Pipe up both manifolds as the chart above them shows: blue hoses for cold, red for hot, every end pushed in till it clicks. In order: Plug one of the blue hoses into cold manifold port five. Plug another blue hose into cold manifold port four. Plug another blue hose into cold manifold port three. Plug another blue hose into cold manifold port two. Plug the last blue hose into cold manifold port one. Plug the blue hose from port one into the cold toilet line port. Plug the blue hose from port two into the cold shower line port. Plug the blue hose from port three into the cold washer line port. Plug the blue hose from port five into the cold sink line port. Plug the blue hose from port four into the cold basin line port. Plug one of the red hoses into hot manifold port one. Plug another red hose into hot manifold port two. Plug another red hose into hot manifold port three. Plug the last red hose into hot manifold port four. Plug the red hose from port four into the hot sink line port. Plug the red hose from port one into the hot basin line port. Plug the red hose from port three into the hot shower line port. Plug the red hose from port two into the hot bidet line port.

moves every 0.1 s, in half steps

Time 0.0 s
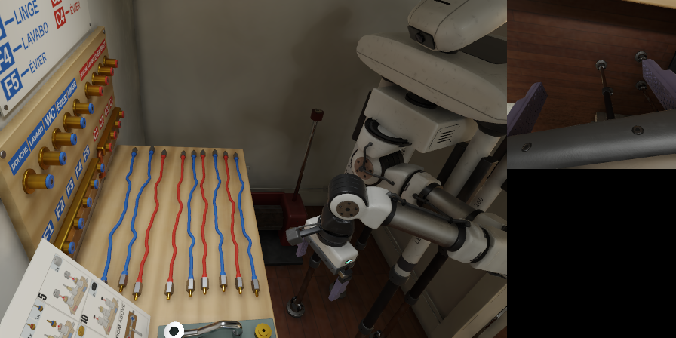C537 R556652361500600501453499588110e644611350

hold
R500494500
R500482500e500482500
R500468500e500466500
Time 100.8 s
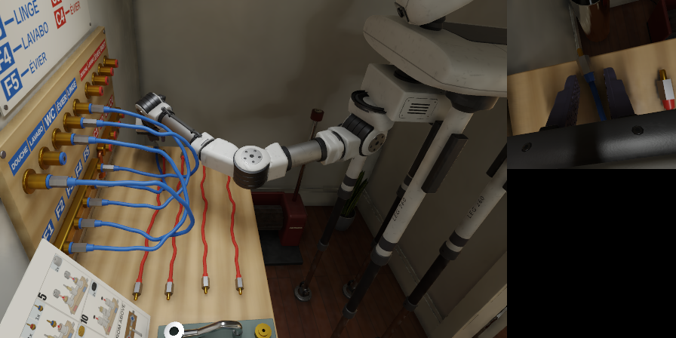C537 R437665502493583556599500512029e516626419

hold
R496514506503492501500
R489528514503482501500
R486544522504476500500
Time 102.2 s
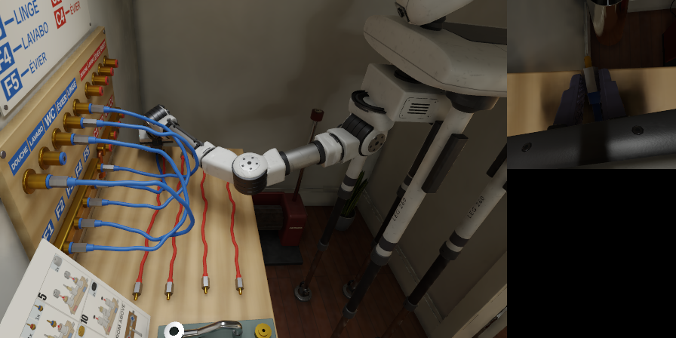C537 R434677509483581556596500529018e517633422

R504484489e501486488
R510464475e508480471
R527440451500496500500e521474443
R549434432502492499500e538474417
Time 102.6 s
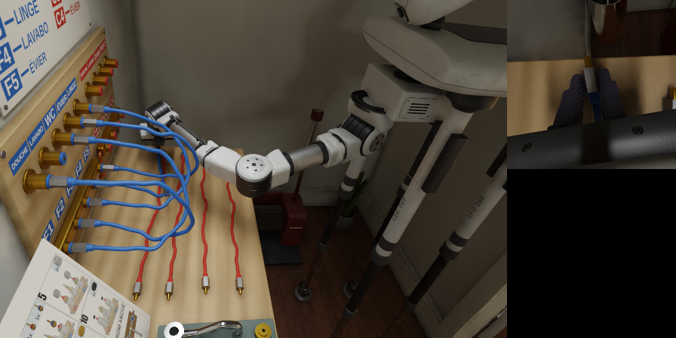C537 R438669502481581555595501531018e519630416

R569440413502486499500e558478396
R583450406502482499500e576486390
R591456403499480498500e586486394
R592458402499480498500e596488400
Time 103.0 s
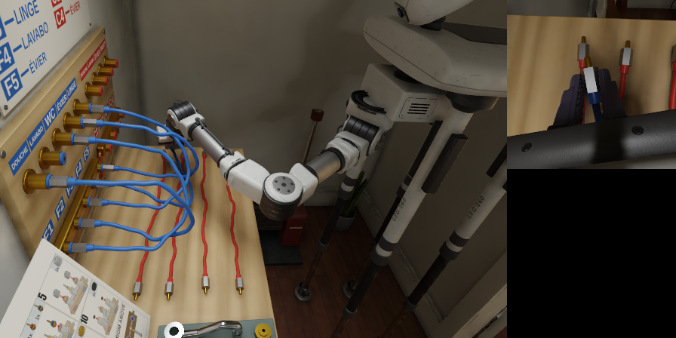C537 R455659483474581553590501543018e534626394

R592458402499480498500e604486407
R592456400499480498500e610486415
R592454400499480498500e614486427
R589454399501480497500e620484435
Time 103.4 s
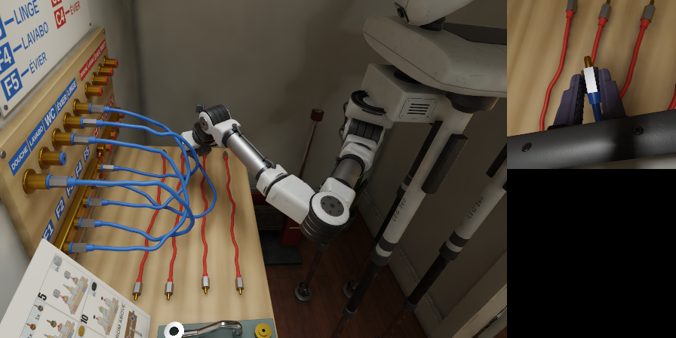C537 R474650463466581548583501556018e556623377

R581448396501478497500
R572444392499476498500
R558434390500476500500e609478469
R546428389500474500500e599470479
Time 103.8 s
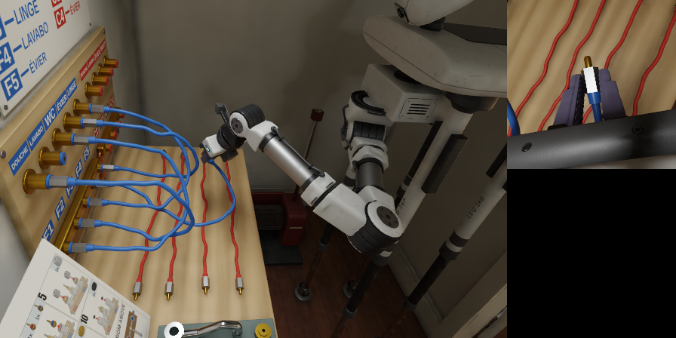C537 R488638441459581542572500569018e580620368

R532420387499472498500e582468485
R521416388499472498500e563462492
R508414387500474500500
R500410389500472500500e533452500
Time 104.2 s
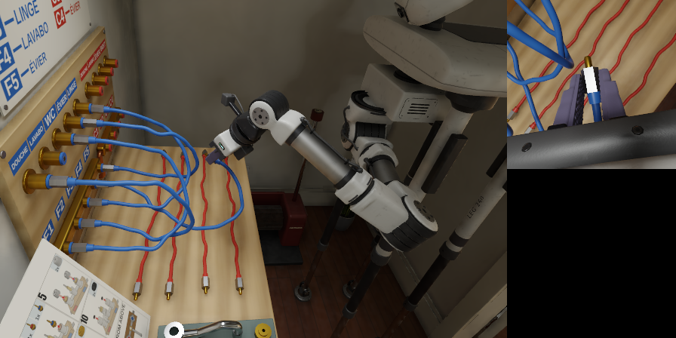C537 R492620418452581533557500582018e594613366

R495410389500472500500e523446502
R488410393500470500500e515442504
R472414396500466500500e496440506
R450418402500462500500e474432510
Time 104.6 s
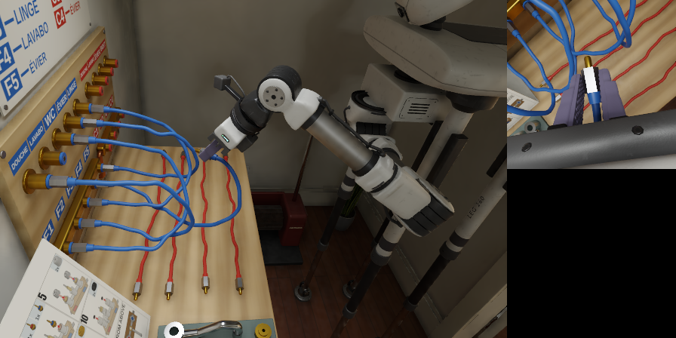C537 R489604399447581524540499592018e597601367

R421428416498458501500e448426516
R398442432498456501500e429428523
R381456447498456501500e410434530
R374470456498458501500e400444537
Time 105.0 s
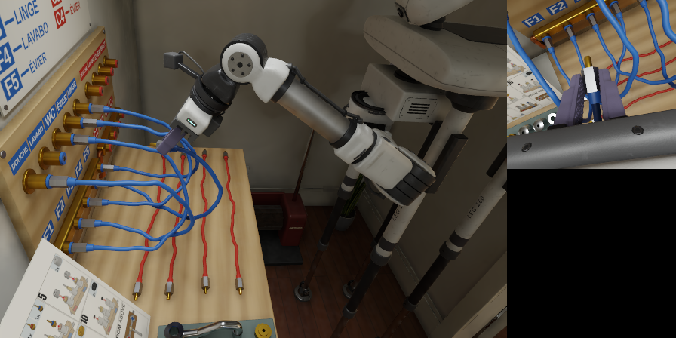C537 R467591382443582505508499600018e583587371

R381490466498466501500e403464538
R394508474497474504500e415482535
R406524481497482504500e425498530
R418534486498488501500e431508527
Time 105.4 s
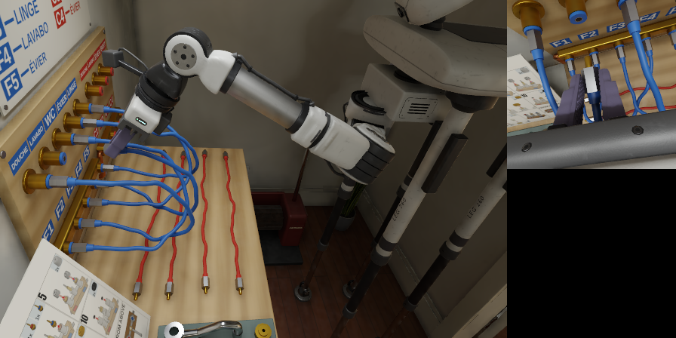C537 R446593377442581495491500600018e565582378

R434534492500492500500e444512523
R454528496
R477516498498498501500
hold
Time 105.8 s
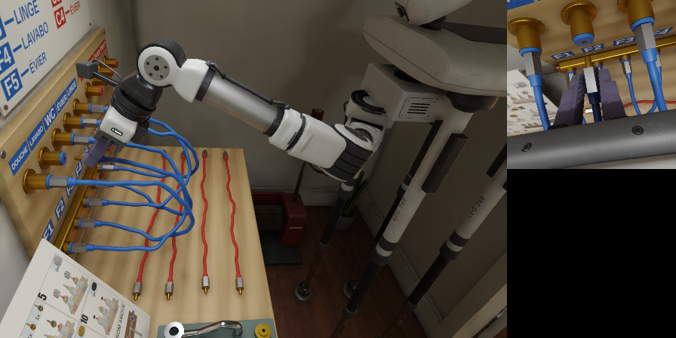C537 R438597375442581493488500599018e556584382

R499500503
R499500503
hold
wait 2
R500502500
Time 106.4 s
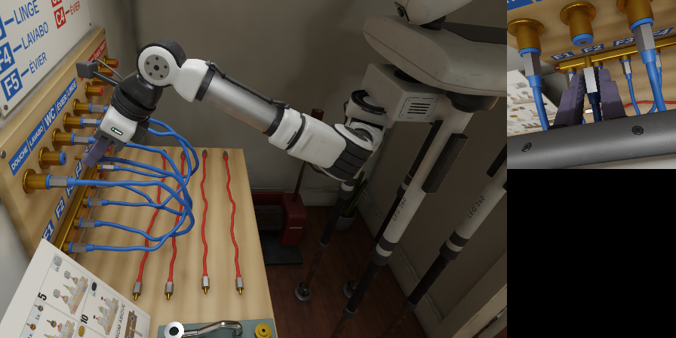C537 R438597376442581493488500599018e556584382

hold
hold
hold
R488498497
R476498496
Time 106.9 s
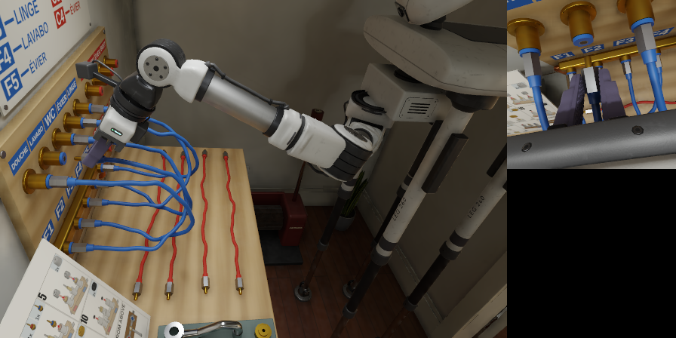C537 R437597375442581493488500599018e555584382

R471500496
R477502498
R480500496
R481500498
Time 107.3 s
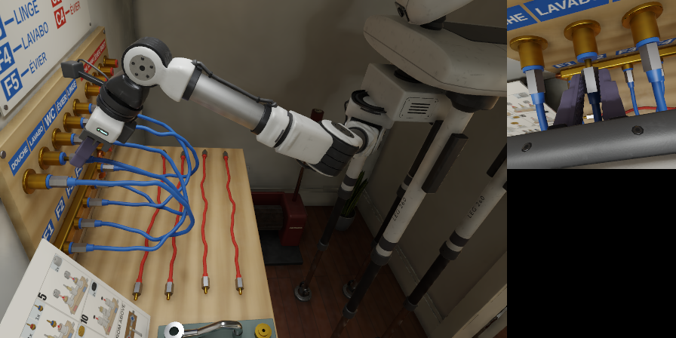C537 R433598375443582493488500599018e550584385

R479502497
R479502497
R477504498
R474504497
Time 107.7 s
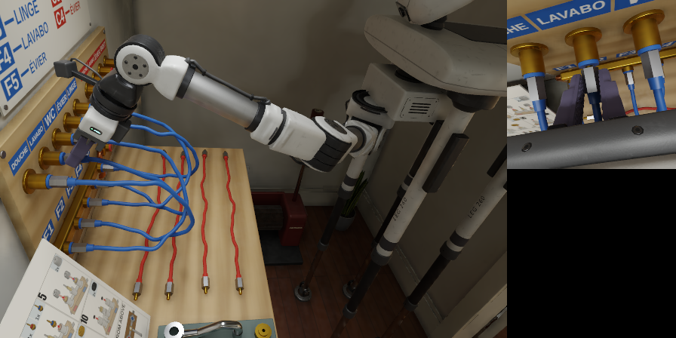C537 R430598374443582493488500599018e546584388

R479504499
R481504498
hold
hold
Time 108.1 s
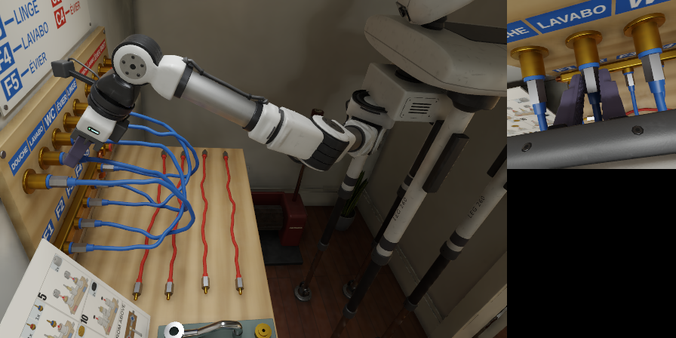C537 R430598374444582493488500599018e546584388

R493502499
R503500501
R504498500
hold
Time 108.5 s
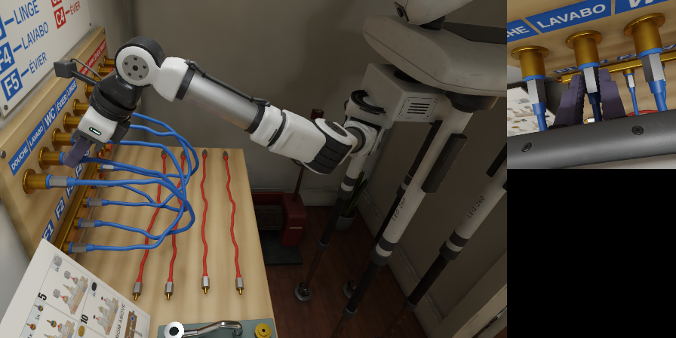C537 R430598374442581493488500599018e548585387

hold
R501498502
hold
hold
hold
R500500500
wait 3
R500500500500500500511
hold
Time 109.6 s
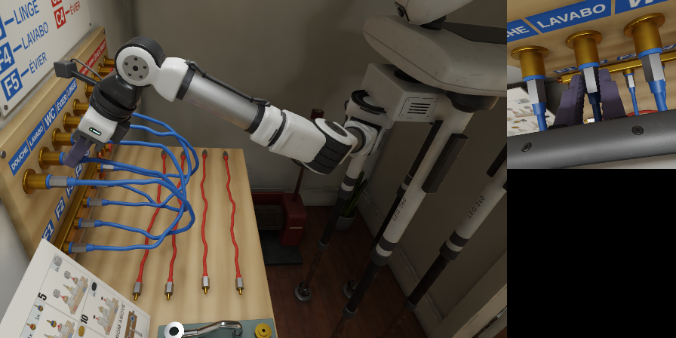C537 R430598374442581493488500599018e547585387

hold
hold
R504496500
R517480503
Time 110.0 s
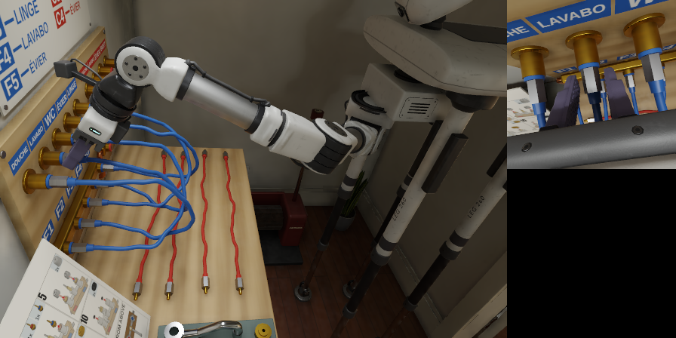C537 R430598374442581493488500599029e547585387

R533464513500502500500
R545460543500512500500
R553470577500522500500e546490476
R556484606500530500500e545496474
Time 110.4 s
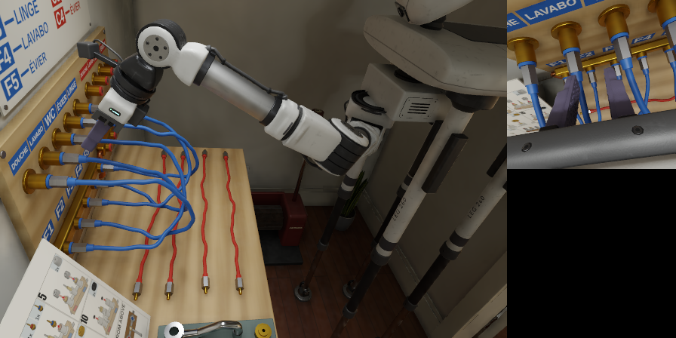C537 R439590383442581497496501600029e555582383

R556492624502534499500e538502477
R557498630501536497500e525506483
R555502631501538497500e514512489
R551510633501540497500e505514493
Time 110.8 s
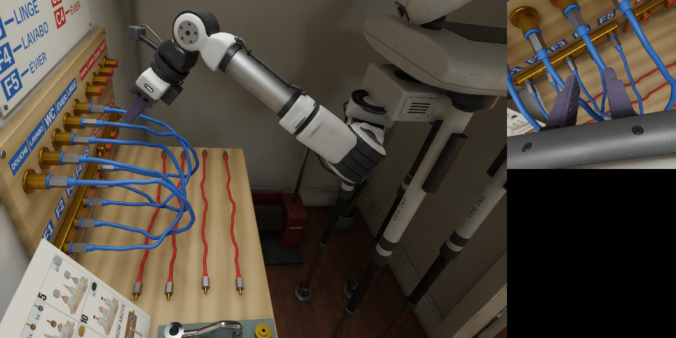C537 R450589409443581511520501598029e561583379

R547522633501542497500e496518495
R540540632500542496500e484524499
R532556629500542496500e472534502
R521572621498542496500e461542508
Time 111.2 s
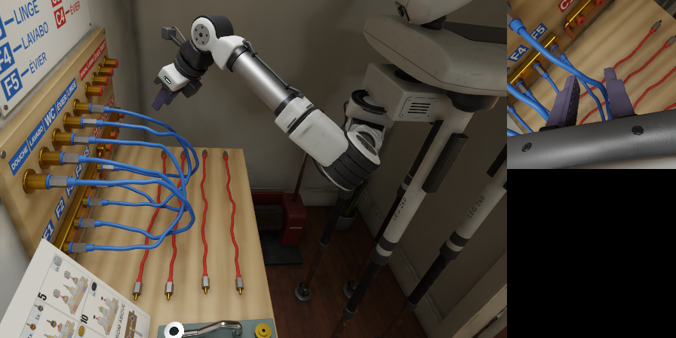C537 R458595432449582524544501590029e558587379

R515584613497540495500e457544512
R509594605497540495500e452546516
R502600601497540495500e450550520
R496604597497538495500e444554527
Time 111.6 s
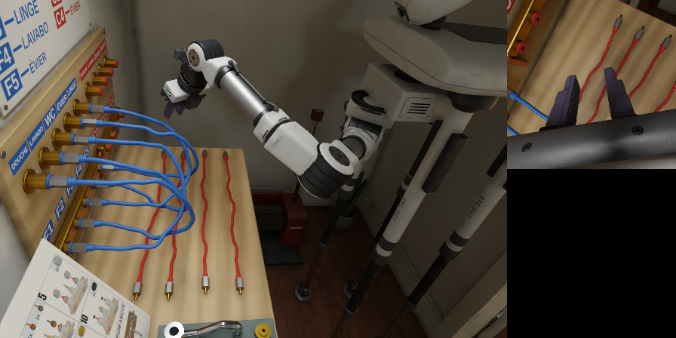C537 R461615458462585537570500571029e549597382

R490606594496538495500e440552536
R478606588496540495500e437554544
R467606583496540497500e433554555
R455608577495538498500e433556564
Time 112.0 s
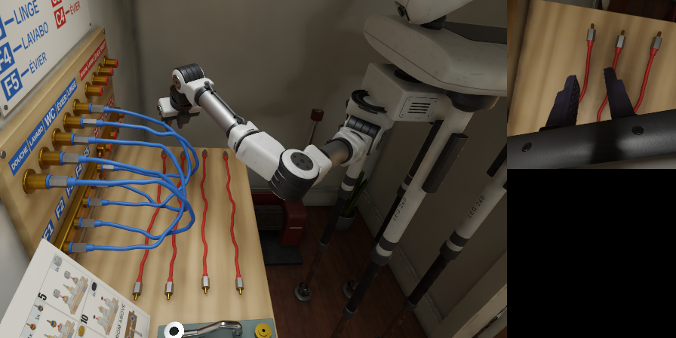C537 R456637476476587544588500548029e535608391

R453608572495536498500e435552572
R458604560497530499500e450546562
R469594546498520501500e467546547
R481570529e483536528
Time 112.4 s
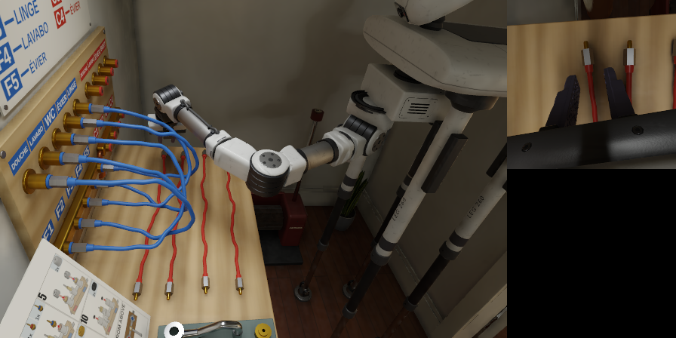C537 R448659489487588546596500528029e524618404

R490546516498502501500
R495520504
R498508501
hold
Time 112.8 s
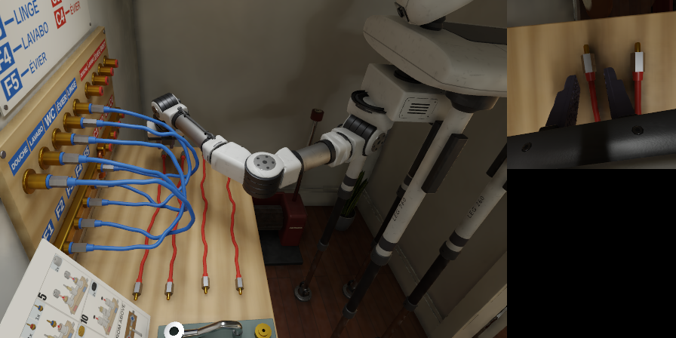C537 R447665492487588545596500527029e523621406

hold
R496516506500504500500
R491532513500508500500
R489546519500508500500
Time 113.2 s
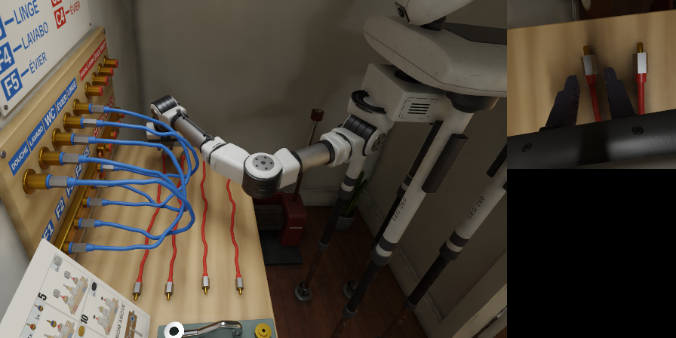C537 R446667492488588545597500525029e522623408

R489548519500506500500
R494544519e492520520
R494532514500502500471e495510513
R497518508
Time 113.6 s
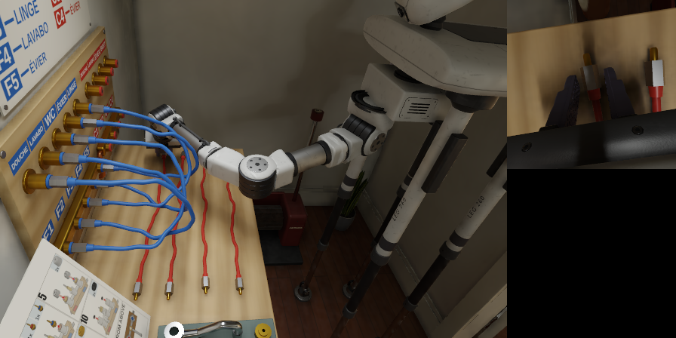C537 R444677496490588546598500522029e520627412

hold
hold
hold
hold
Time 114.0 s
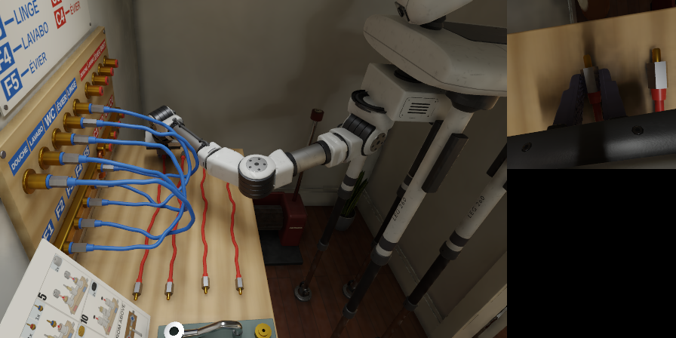C537 R444678497490588546598500521018e520628412

hold
hold
R503478496500498500500
R511454495500496500500
R543438501500486500500e517468463
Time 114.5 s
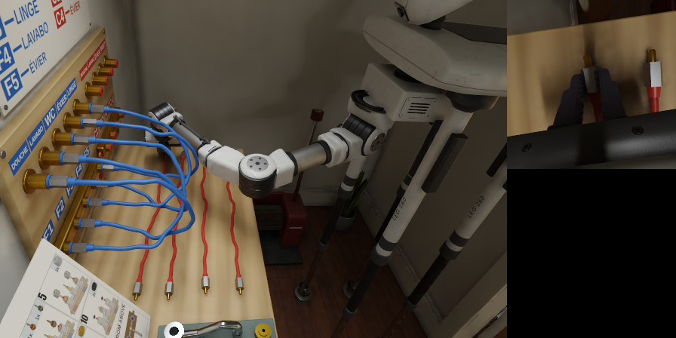C537 R445673496489588546597500523018e521626411

R580438514500476500500e529464446
R611450526500468500500e536462440
R627464536500464500500e532466451
R635474541502462499500e524462466
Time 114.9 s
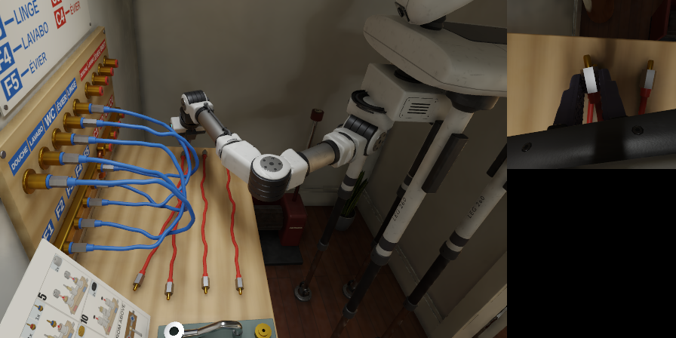C537 R465663501479588542590501543018e527618400

R635474541502462499500
R638474542501460497500
R638472542501460497500
R636472543502460499500e473456540
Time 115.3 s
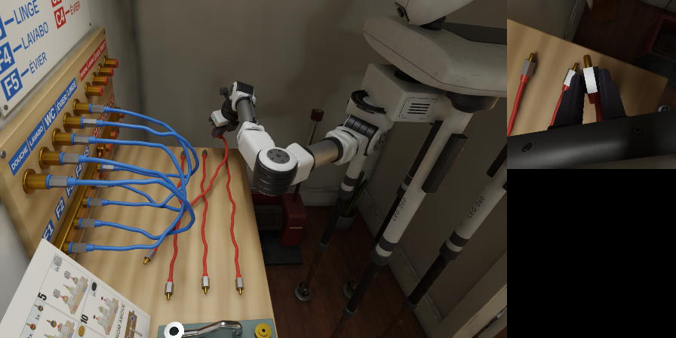C537 R493657509469588535575500567018e527611399

R635472541502460499500e461450561
R636472538500458500500e447452588
R621470530500458500500e447452601
R546472489499458498500e480464541
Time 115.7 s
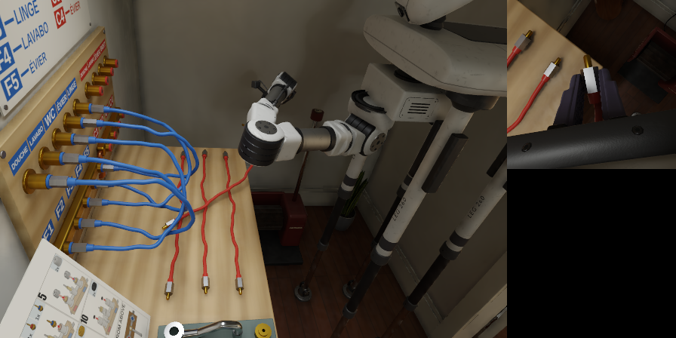C537 R520652516459588525552500585018e518601415

R462474445501462497500e523482464
R405478419501468497500
R389482414499476498500
R383484415498478501500
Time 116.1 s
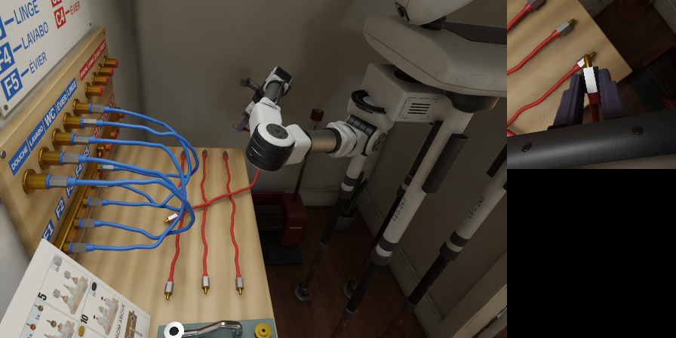C537 R507647503457589515531499595018e525600404

R383486415498478501500e545510441
R382486413500478500500e540502454
R384486412500478500500e534500464
R385484414500478500500e523498478
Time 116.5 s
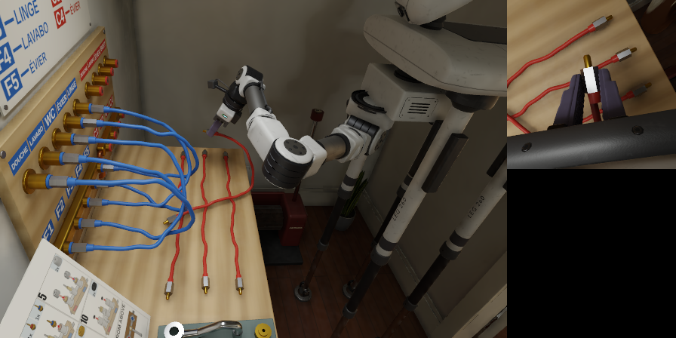C537 R483644485455589508516499599018e534602393

R384484416498478501500e512500488
R383484415498478501500e505498496
R383484415500480500500e497498504
R384484416500480500500e491500509
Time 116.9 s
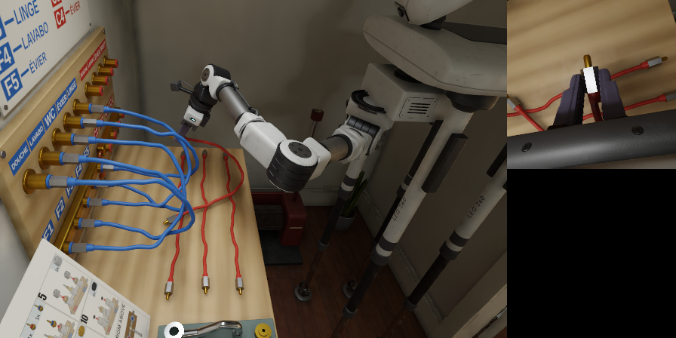C537 R459641467455589501501499600018e535602392

R387486417498480501500e484498517
R393492425499482503500e481498520
R405498437499488503500e476502525
R428504457499494503500e481506520
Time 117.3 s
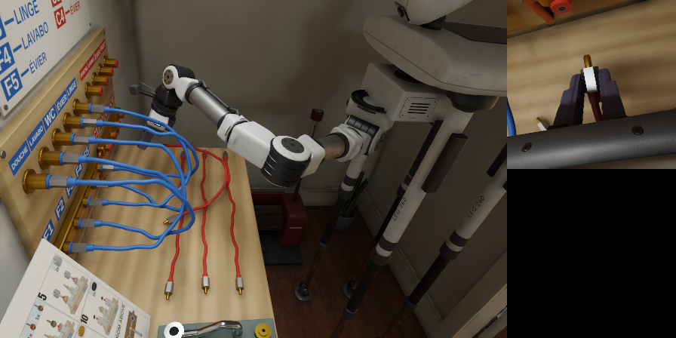C537 R437639451455589496488499599018e532602396

R452506474e485506516
R475506490499500503500
hold
hold
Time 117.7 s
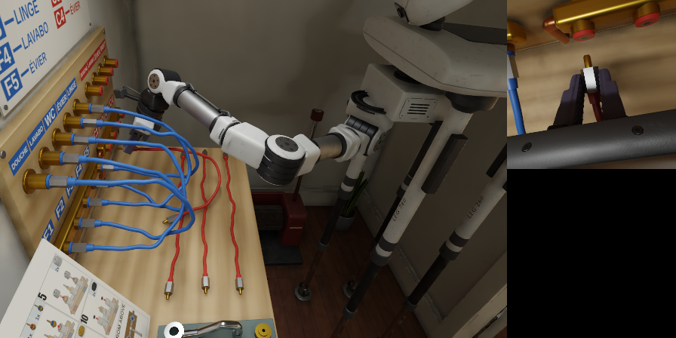C537 R430641447454589495487499599018e530603398

hold
hold
hold
R487498500
R473498500
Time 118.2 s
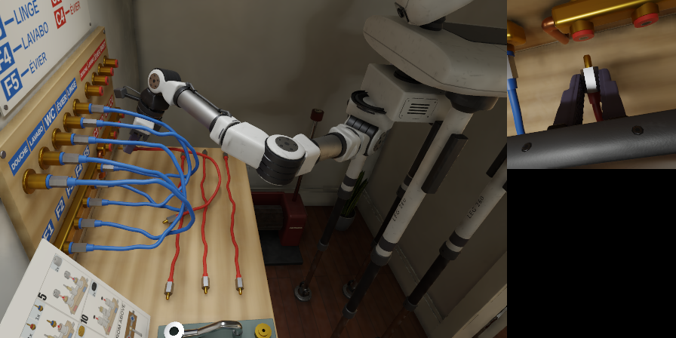C537 R429640447454589495488499599018e529603398

R470500499
R477500498
R481500498
R481500498
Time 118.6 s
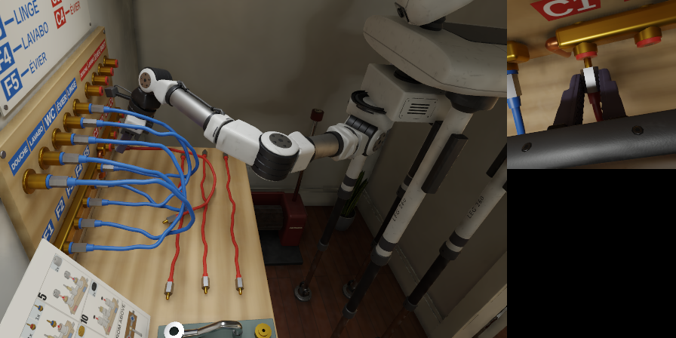C537 R425640447455589495487499599018e526603402

R479502499
R479502497
R477504498
R474504497
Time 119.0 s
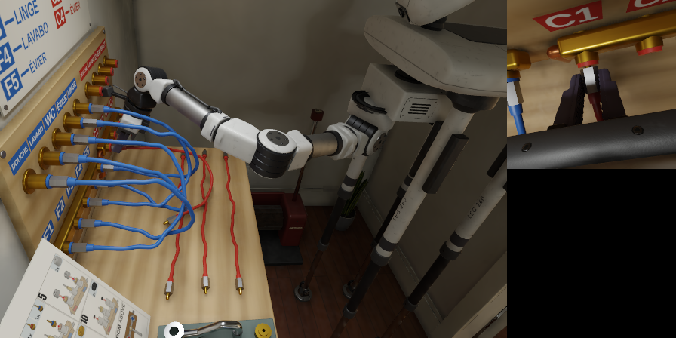C537 R423640447456589495488500599018e525604404

hold
hold
R493502499e507496492
R503500501e508494489
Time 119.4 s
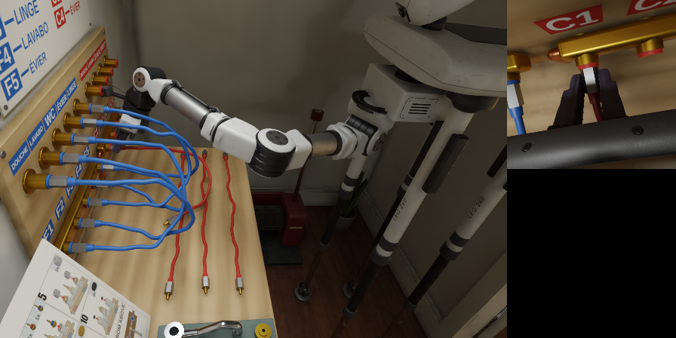C537 R422640447455589495488500599018e525603404

R505500502e510494488
Re503500496
hold
hold
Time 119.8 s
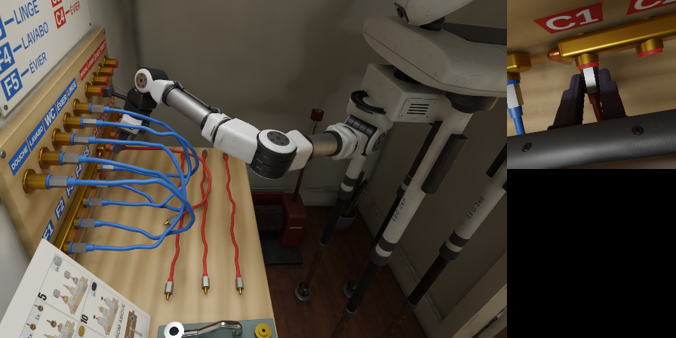C537 R422640447454588495488499599018e526603403

R500500500500500500500
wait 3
R502500499500500500511
hold
hold
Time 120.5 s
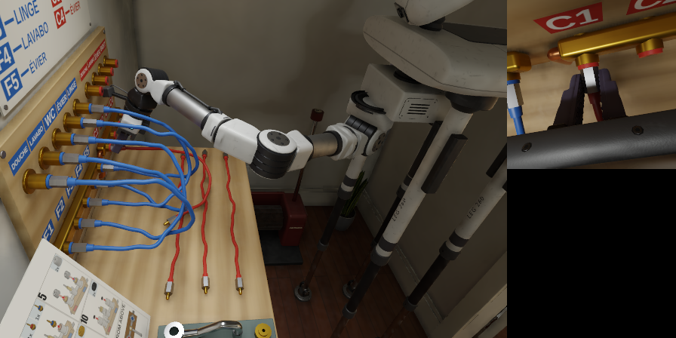C537 R422640447454588495488499599018e526603403

hold
hold
R500500500
R501498502
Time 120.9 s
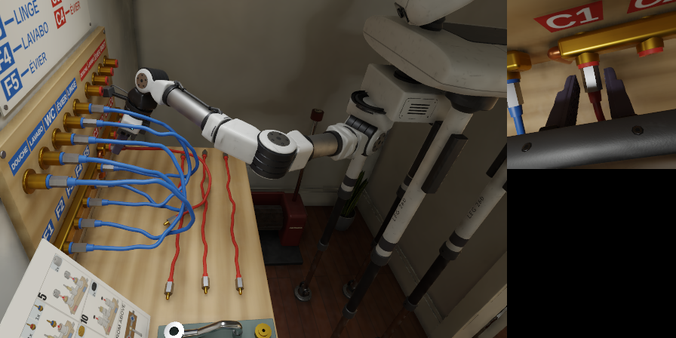C537 R422641446454588495488499599029e526603403

R511482504
R527464505500502500500
R554462520500518500500
R583476538500536500500e538492455
